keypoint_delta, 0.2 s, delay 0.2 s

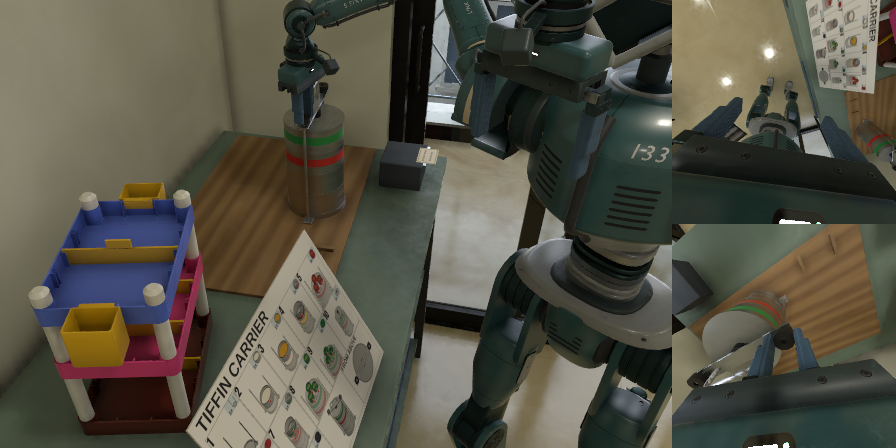R -75 618 1229, 0 100 1, -50 1 -87, 27. L 198 329 583, 0 100 0, -67 0 74, 110. Base. Camera 916, 0 60 80, 100 1 0

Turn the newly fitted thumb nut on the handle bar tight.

R500497500519500463480500540 L500500500 B500500500
